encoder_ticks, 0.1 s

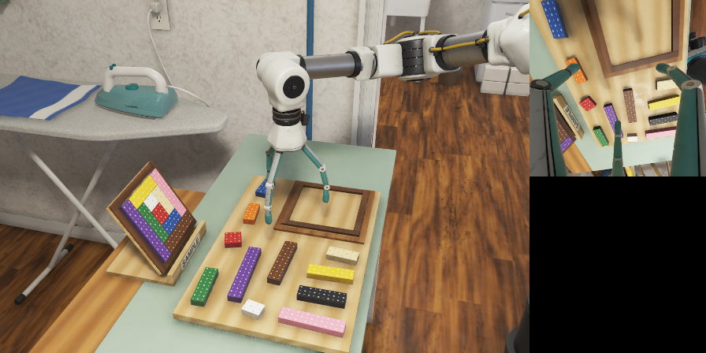R joints 48 54 -49 94 -113 96 84, 510 -291 124, 0 0 -100, -59 81 0, 161, tips 0 -87 200, 75 44 200, -75 44 200. Torso joints 414. Base. Camera 421 666 801, 12 -83 -54, -99 -12 -4
2599,2660,1491,3123,758,3142,3008,161,0,-87,200,75,44,200,-75,44,200,414,0,0,2048

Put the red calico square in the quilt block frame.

2622,2632,1479,3086,750,3146,2949,142,0,-76,200,66,38,200,-66,38,200,414,0,0,2048
